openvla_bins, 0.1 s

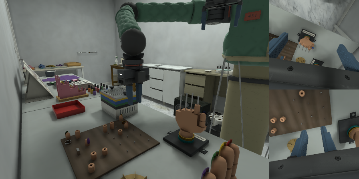R 0 41 536, 2 96 27, 79 -18 58, 30. L 353 -271 598, 2 96 27, 75 16 -64, 110. Base. Camera 1167, -2 -96 -27

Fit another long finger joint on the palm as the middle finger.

111 134 132 128 128 128 69 128 128 128 128 128 128 255 128 128 128
